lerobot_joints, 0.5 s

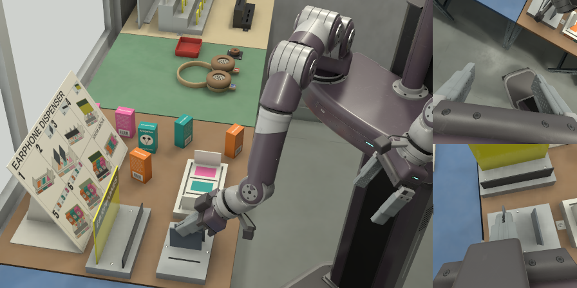R joints -27 61 20 77 95 -42 -32, 563 -105 946, 50 -50 -71, -71 -70 -1, 3. L joints 19 -12 20 141 57 23 80, 328 205 1163, 38 -21 -90, -48 -88 0, 94. Torso joints 850. Base. Camera 1106 651 1958, -50 -60 -63, -79 61 5
{"right_j1.pos": -26.5, "right_j2.pos": 60.7, "right_j3.pos": 20.0, "right_j4.pos": 76.9, "right_j5.pos": 95.4, "right_j6.pos": -42.4, "right_j7.pos": -31.8, "right_grip.pos": 3, "left_j1.pos": 19.1, "left_j2.pos": -11.7, "left_j3.pos": 19.9, "left_j4.pos": 141.3, "left_j5.pos": 57.3, "left_j6.pos": 22.7, "left_j7.pos": 80.0, "left_grip.pos": 100, "t1.pos": 849.7, "forward.pos": 0.0, "left.pos": 0.0, "turn_left.pos": 0.0}

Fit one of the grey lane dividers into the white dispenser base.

{"right_j1.pos": -20.6, "right_j2.pos": 38.1, "right_j3.pos": 34.8, "right_j4.pos": 98.7, "right_j5.pos": 74.8, "right_j6.pos": -42.2, "right_j7.pos": -11.3, "right_grip.pos": 0, "left_j1.pos": 19.0, "left_j2.pos": -11.6, "left_j3.pos": 19.8, "left_j4.pos": 141.2, "left_j5.pos": 57.3, "left_j6.pos": 22.6, "left_j7.pos": 80.1, "left_grip.pos": 100, "t1.pos": 849.7, "forward.pos": 0.0, "left.pos": 0.0, "turn_left.pos": 0.0}
